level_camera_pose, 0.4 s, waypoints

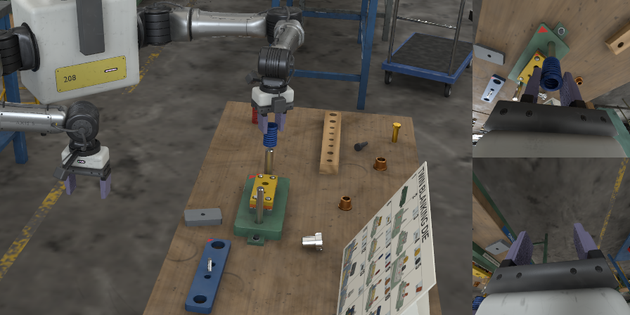R -319 867 1394, 0 100 0, -99 0 17, 72. L 111 807 1624, 0 100 0, 93 0 36, 35. Base. Camera 1003, 1 49 87, 100 -3 0
R420717599500600500401500517072 L528702656500600500593500536035 B500500500

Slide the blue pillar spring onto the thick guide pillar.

L528717656500600500593500536000
